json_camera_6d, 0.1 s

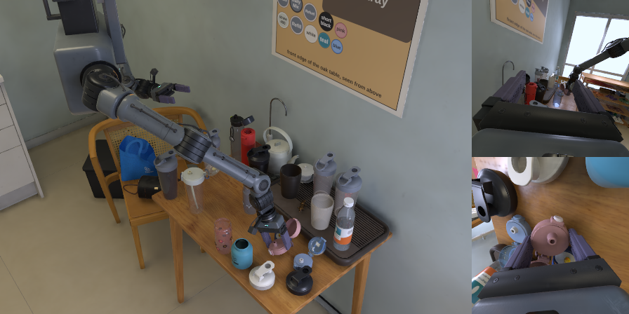R 157 323 1789, 33 85 41, -80 2 60, 71. L -237 -264 2049, 82 18 -54, -54 53 -65, 94. Base. Camera 1410, -2 -78 -62
{"right": {"position": [0.157, 0.323, 1.789], "rotation": [-0.501, 0.522, -0.690, -0.800, 0.024, 0.599], "gripper": 0.071}, "left": {"position": [-0.237, -0.264, 2.049], "rotation": [-0.170, -0.830, -0.532, -0.543, 0.529, -0.652], "gripper": 0.094}, "base": [0.000, 0.000, 0.000]}

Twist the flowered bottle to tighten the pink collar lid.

{"right": {"position": [0.155, 0.296, 1.769], "rotation": [-0.450, 0.528, -0.720, -0.833, 0.042, 0.551], "gripper": 0.061}, "left": {"position": [-0.237, -0.264, 2.049], "rotation": [-0.170, -0.830, -0.532, -0.543, 0.529, -0.652], "gripper": 0.094}, "base": [0.000, 0.000, 0.000]}
